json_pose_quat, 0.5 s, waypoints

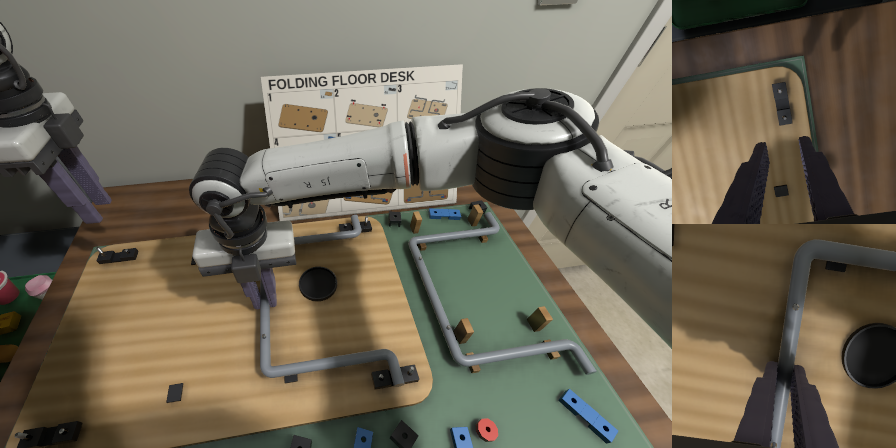R 435 71 47, 0 0 -100, 1 -100 0, 15. L 580 331 163, 0 0 -100, 100 -2 0, 32. Base. Camera 148 -11 539, 66 -10 -74, -14 -99 0
{"right": {"position": [0.435, 0.071, 0.047], "rotation": [0.001, 1.000, 0.006, -0.001], "gripper": 0.015}, "left": {"position": [0.580, 0.331, 0.163], "rotation": [0.000, -0.713, -0.701, -0.003], "gripper": 0.032}, "base": [0.000, 0.000, 0.000]}

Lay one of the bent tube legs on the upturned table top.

{"right": {"position": [0.434, 0.071, 0.037], "rotation": [-0.001, 1.000, 0.007, 0.003], "gripper": 0.007}, "left": {"position": [0.579, 0.331, 0.163]}, "base": [-0.001, 0.000, 0.000]}
